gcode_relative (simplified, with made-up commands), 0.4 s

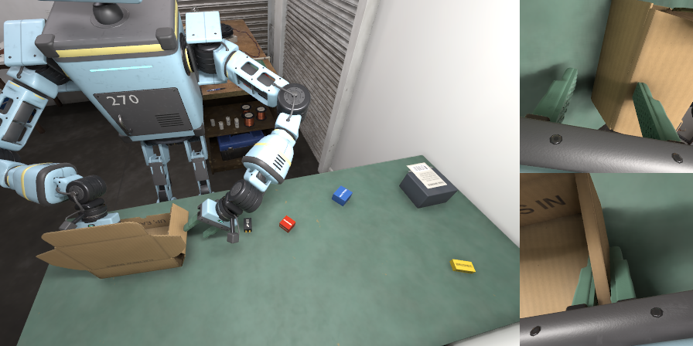R 502 -128 22, 56 1 -83, 0 -100 -1, 9. L 489 157 67, 1 -75 -66, -1 -66 75, 60. Base. Camera 867 305 701, -68 9 -73, 14 99 -1

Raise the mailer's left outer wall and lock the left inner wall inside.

T1 G91 G1 X0.0 Y0.0 Z0.0 A0.0 B0.0 C0.0 S6.3
T2 G91 G1 X0.1 Y-35.0 Z14.2 A1.6 B0.2 C0.1 S60.2
